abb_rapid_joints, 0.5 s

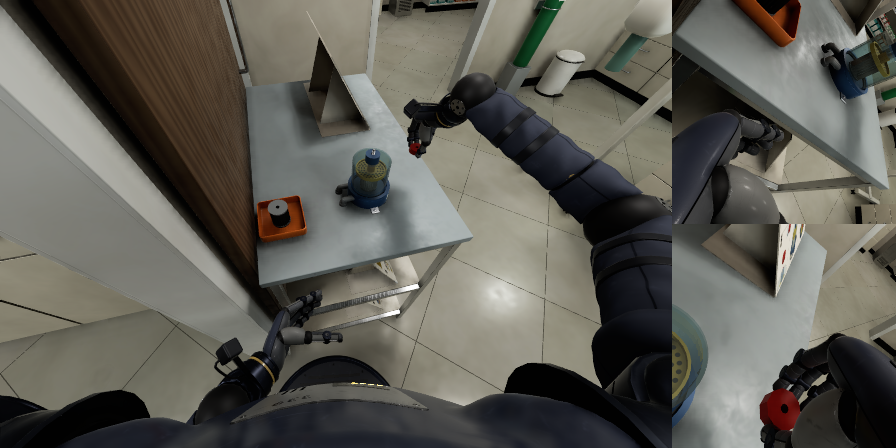R joints 65 44 -58 87 52 -71 32, 660 -251 143, 0 0 -100, 99 10 0, 29, tips 15 25 124, 21 69 125, 4 69 125, -13 64 122, -28 66 109. L joints -45 24 -30 139 -6 -23 106, 260 9 55, 28 -95 -17, -84 -33 43, 96, tips 15 12 123, 21 -106 124, 4 -106 125, -13 -107 122, -28 -104 102. Torso joints 722. Camera 122 -4 572, 57 -3 -82, -6 -100 0
T_ROB_R: MoveAbsJ [65.0,43.8,-57.9,87.4,51.9,-70.6,31.8], vmax, fine, tool0;
T_ROB_R: g_MoveTo 28.9;
T_ROB_R: Set_thumb [15.3,25.5,123.8];
T_ROB_R: Set_index [21.3,69.3,125.4];
T_ROB_R: Set_middle [3.6,69.5,125.2];
T_ROB_R: Set_ring [-12.7,63.9,121.6];
T_ROB_R: Set_little [-27.7,65.7,109.1];
T_ROB_L: MoveAbsJ [-44.7,24.2,-30.4,138.9,-6.5,-22.9,105.9], vmax, fine, tool0;
T_ROB_L: g_MoveTo 96.0;
T_ROB_L: Set_thumb [15.0,12.0,123.1];
T_ROB_L: Set_index [21.1,-105.6,124.2];
T_ROB_L: Set_middle [4.0,-106.2,125.3];
T_ROB_L: Set_ring [-12.6,-106.9,121.5];
T_ROB_L: Set_little [-28.1,-104.4,102.2];
Set_torso [721.6];

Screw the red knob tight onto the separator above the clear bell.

T_ROB_R: MoveAbsJ [72.9,37.1,-58.3,92.0,57.4,-78.8,30.3], vmax, fine, tool0;
T_ROB_R: g_MoveTo 14.4;
T_ROB_R: Set_thumb [16.3,40.4,119.9];
T_ROB_R: Set_index [20.8,59.7,123.2];
T_ROB_R: Set_middle [3.9,63.7,123.3];
T_ROB_R: Set_little [-27.5,66.4,109.1];
T_ROB_L: MoveAbsJ [-44.7,24.2,-30.4,138.8,-6.5,-22.8,105.9], vmax, fine, tool0;
